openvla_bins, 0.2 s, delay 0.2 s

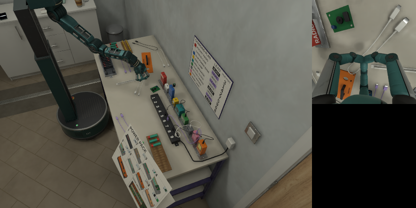R -106 -195 1783, 14 64 76, -98 -4 22, 0, tips 0 -8 137, 7 4 137, -7 4 136. Base. Camera 1298, 1 -64 -77

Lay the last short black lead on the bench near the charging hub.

130 127 140 127 128 127 0 128 128 128 128 128 128 128 128 128 128 128 128
